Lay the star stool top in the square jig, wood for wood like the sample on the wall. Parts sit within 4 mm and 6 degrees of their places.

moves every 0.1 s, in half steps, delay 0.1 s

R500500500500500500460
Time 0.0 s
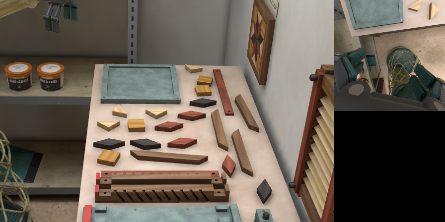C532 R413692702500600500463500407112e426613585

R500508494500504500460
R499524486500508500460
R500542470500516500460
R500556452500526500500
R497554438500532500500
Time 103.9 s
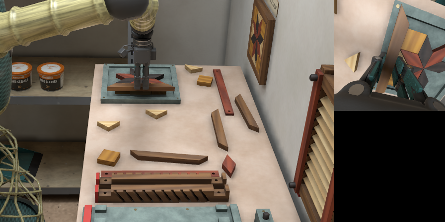C532 R483740690500600499495501600027e474624585

hold
hold
R500510500
R500518500
R500520502
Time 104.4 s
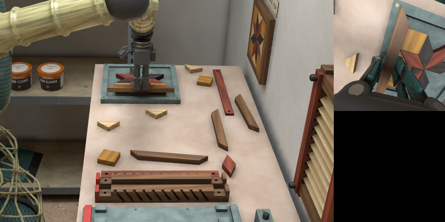C532 R483742690500600499495501600027e475626585

R500514504
R499510506
R499506506
R498504502
R498504500
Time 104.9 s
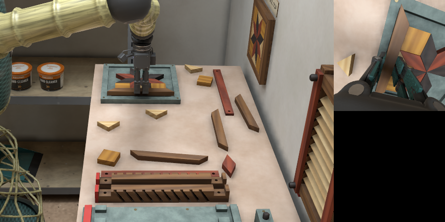C532 R483745691500600499495501600027e476627587

hold
R500502500
hold
hold
hold
R498500500500500500517
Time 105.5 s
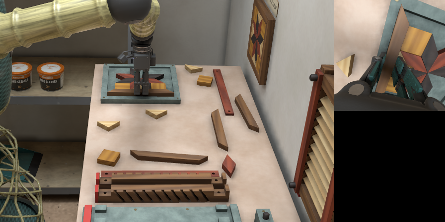C532 R483746690500600499495501600027e476627587

hold
hold
R500500502
hold
hold
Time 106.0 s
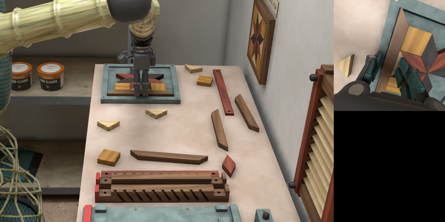C532 R483746691500600499495501600044e476627587

hold
R507484489500496500505
R516472477500490500500
R529476457500484500500
R543486440500478500500
R554494425500474500500
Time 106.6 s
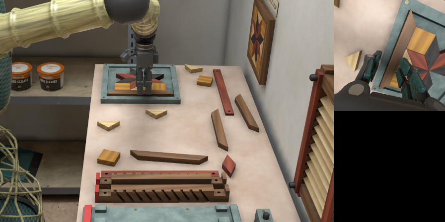C532 R486741685500600499488501599049e474626581

R557498417500474500500e487520417
R559500413500474500500
R559500413500474500500
R559500415500474500500
R559500415498476500500
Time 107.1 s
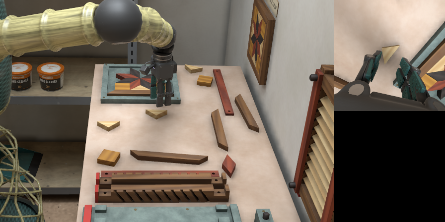C532 R504741660500600500461500592049e469631555

R559500415498476498500
R559500415500474498500
R559498415500474500500
R561498415498474500500
R559500415498474498500
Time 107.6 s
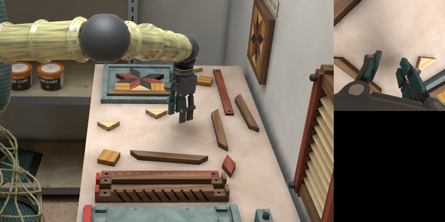C532 R520741636500600500440500580049e463636539

R559500415500474498500
R559500415500476500500e483526459
R559500413498474500500
R559500415498474498500
R559498417500474498500
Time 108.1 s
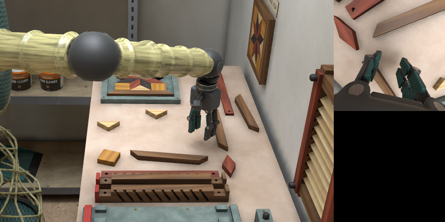C532 R537741611499600500422500562049e458642529

R557502419500474498500
R554508423498476500500
R545512438498478500500
R532514455500480498500
R518512472500486498500
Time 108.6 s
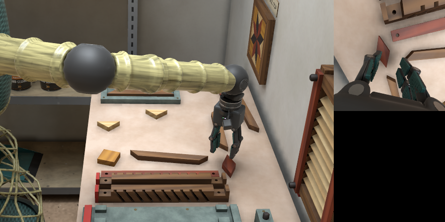C532 R551743591499600500409499542049e457647526

R509506485498494498500
R504502496
hold
R498500502500498500500
hold
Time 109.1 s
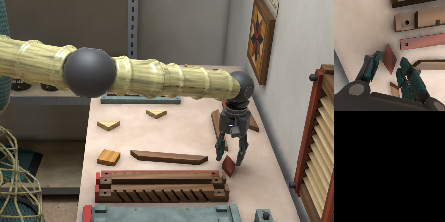C532 R553745587500600500408500538049e457648526

hold
R500510502
R498520502
R498524502
R500518502
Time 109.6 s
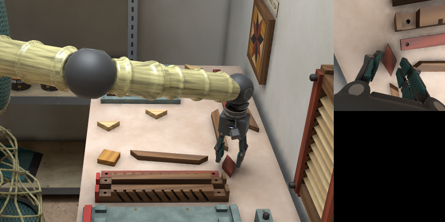C532 R552748588500600500407500537049e458649526

R500510502
hold
R498500502
R500500500500500500485
R500500500
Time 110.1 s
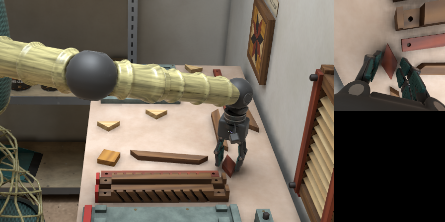C532 R553750588500600500407500537049e458650526

hold
hold
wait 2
R500484502
R498468502
R493452513500502500500
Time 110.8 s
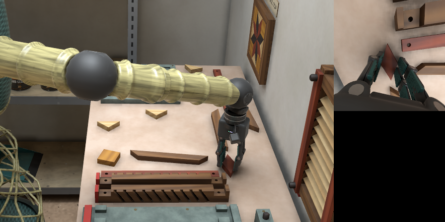C532 R553748588500600500407500537038e458648526

R486448527
R476458550500504500500
R468472569500506500500
R459486584500506500500
R455494592500506502500
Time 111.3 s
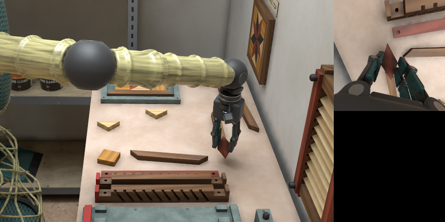C532 R547738600501600500409501541038e458642529

R456500594500506502500e521494534
R456502596500506500500
R454500594500506500500
R454498594502506500500
R456498596502506502500
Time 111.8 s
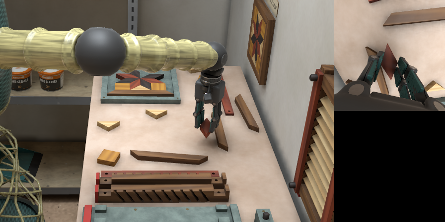C532 R534737627500600499411501546038e464638540

R456500596500506502500
R456500594500508500500
R456498594500508500500
R454498594502506500500
R454500594502506500500e521496560
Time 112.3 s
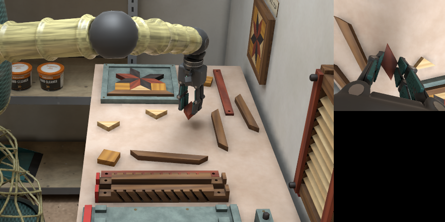C532 R522737653500600499415500552038e471634557

R456500594500506500500e521498564
R456500594500506500500
R456500594500506500500
R454500594502506502500
R456498594502506500500
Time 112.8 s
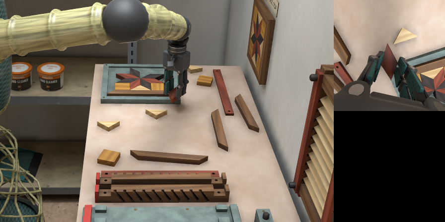C532 R511738677500600499418501557038e475633572

R456498594500506500500
R456498594500506500500
R456500594500506500500
R456500594502506500500
R456500594502506500500
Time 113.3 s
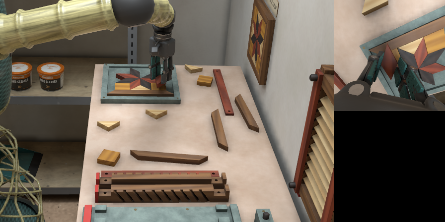C532 R498738706500600499422500562038e478632600

R457500592500506500500
R461500584500506500500
R466506569502506500500
R474510552502504500500
R485510531502502500500
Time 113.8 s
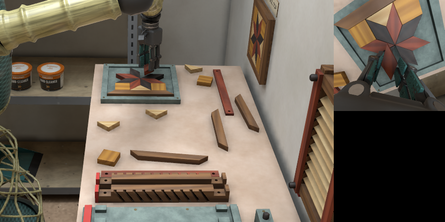C532 R488738728500600499425500566038e477633620

R493506515
R496502504
hold
hold
hold
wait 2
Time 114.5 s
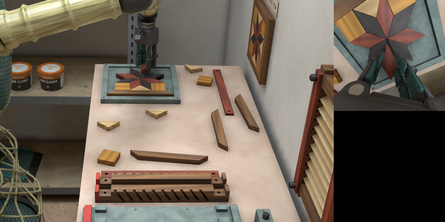C532 R486740731500600500426500567038e477634621

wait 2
R500510498
R500518498
R500520496
R498518494
R497516492
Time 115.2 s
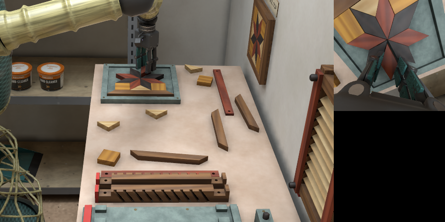C532 R486744731500600500426500567038e478636621

R497510492
R498506494
R498504496
hold
R500500500500500500517
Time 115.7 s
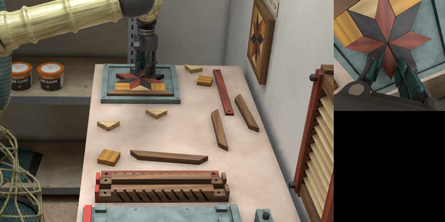C532 R485746729500600500426500567038e478636621

hold
hold
R498500500
hold
hold
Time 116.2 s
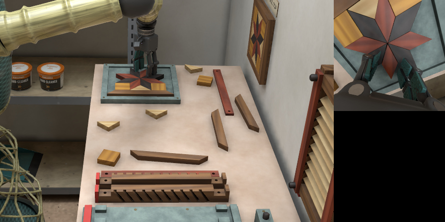C532 R485746729500600500426500567055e478636621

hold
R497486488500504500489
R492472475500508500500
R486474453500514500500
R480484433500518500500
R475494418500520500500
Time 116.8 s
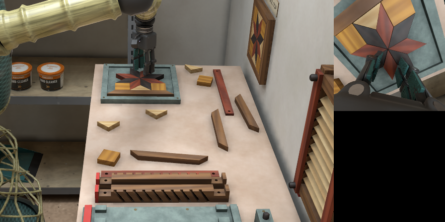C532 R483741721500600500431500573044e477630611

R472498408500522500500
R472500404498522500500
R472498406498520502500
R470500406500520502500e489486417
R472500406500520500500
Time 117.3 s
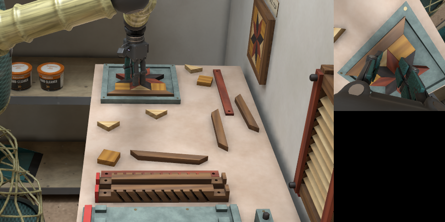C532 R476741699501600500446500584044e475623594

R472500406498522502500
R472498408498522502500
R470500406498520500500
R470500406498520500500
R472500406498522502500
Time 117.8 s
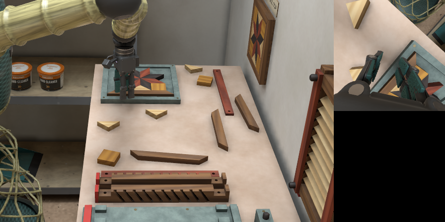C532 R467741670501600500466500594044e468618566

R474500406498522502500
R472502410498520500500e465500413
R475506416500520500500
R478512432498518500500
R486514449498516500500
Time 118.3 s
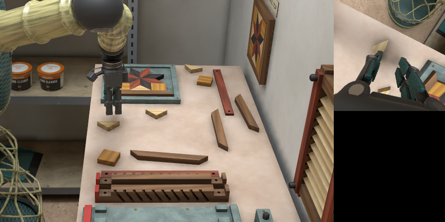C532 R459742645501600501485499599044e458618543

R492512471498510500500
R495508484498506500500
R498504494
hold
R500500502
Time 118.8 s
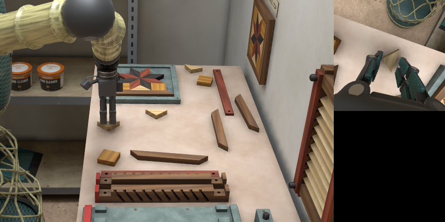C532 R457744639501600500492500600044e456619539

hold
hold
hold
R500512502
R500522502
R502524502
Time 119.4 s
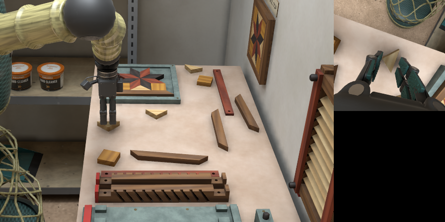C532 R457746639501600500492500600044e458620541

R500518500
R498510500
R500506500
hold
hold
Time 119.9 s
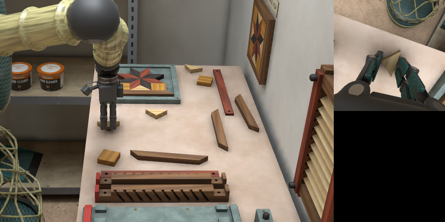C532 R458750639501600500492500600044e459622542

R498498502500500500485
hold
hold
R500500500
hold
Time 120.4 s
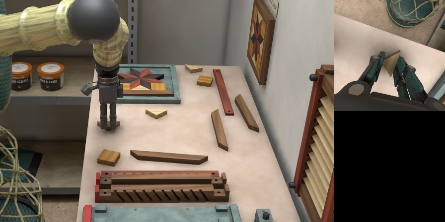C532 R458750639501600500492500600033e459622542

hold
R500486500
R500470502
R499456510500494500500
R500450520500484500500
R501458534500476500500
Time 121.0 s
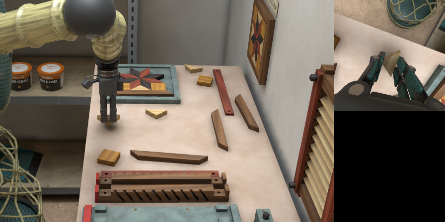C532 R458741641501600500487500599033e456616541

R502472548498468500500
R503488558498466500500e526496552
R503498564500466500500
R503500566502466500500
R501500566502464500500
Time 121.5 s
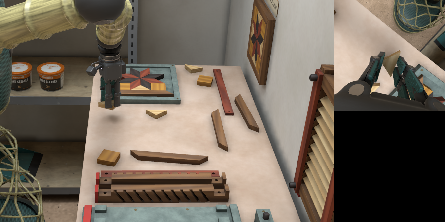C532 R459737657501600499456501590033e463615556

R501500564500464500500
R501500564500466500500
R501500564500466500500
R503498566502466500500
R501500566502466502500
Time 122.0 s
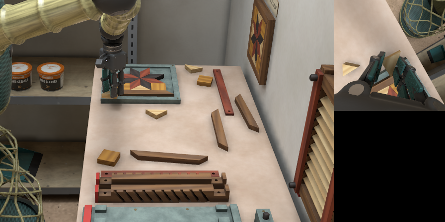C532 R459737673501600499431501572033e468615571

R501500566500466500500
R503500564500466500500
R501500566500464500500
R501500564502466500500
R503498564502466500500e512520551
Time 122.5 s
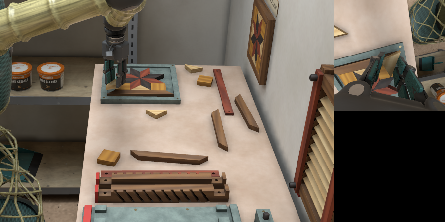C532 R460737692500600499411500545033e473619587

R501500564500466500500e512522553
R501500566500466500500e510522553
R501500564500464500500
R503500558502466500500
R502506548502470500500
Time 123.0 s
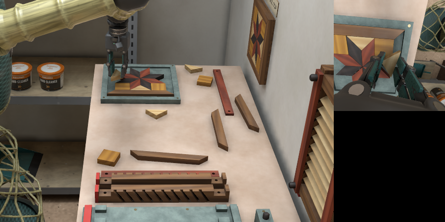C532 R461737711500600499401500510033e476626605

R501512536500474500500
R500510522500482500500
R501506510502490500500
R500504502
hold
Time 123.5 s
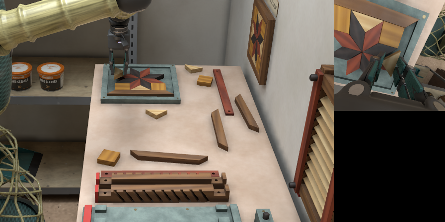C532 R461740717500600500400500495033e477629610

hold
hold
R498508500
R498518500
R502522500
